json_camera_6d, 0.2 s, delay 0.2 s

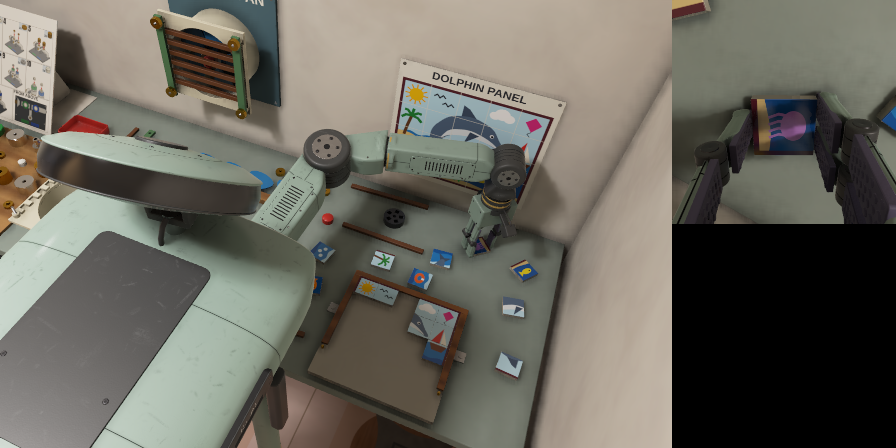R 335 45 1326, -4 65 76, -96 19 -22, 44. Base. Camera 1040, 4 -65 -76
{"arm": {"position": [0.335, 0.045, 1.326], "rotation": [0.288, 0.733, -0.616, -0.957, 0.194, -0.216], "gripper": 0.044}, "base": [0.000, 0.000, 0.000]}

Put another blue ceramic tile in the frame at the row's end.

{"arm": {"position": [0.333, 0.031, 1.300], "rotation": [0.242, 0.741, -0.626, -0.970, 0.159, -0.187], "gripper": 0.038}, "base": [0.000, 0.000, 0.000]}
